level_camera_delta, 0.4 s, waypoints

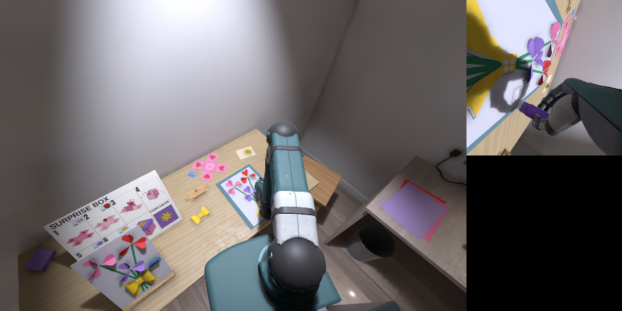R 190 897 530, 62 48 62, -73 9 67, 19, tips 15 29 124, 21 62 126, 4 63 125. Base. Camera 962, 0 78 63, 100 0 0

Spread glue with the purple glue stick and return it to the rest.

R538481516496530538485t502519494i500489496m500494498 B500500500
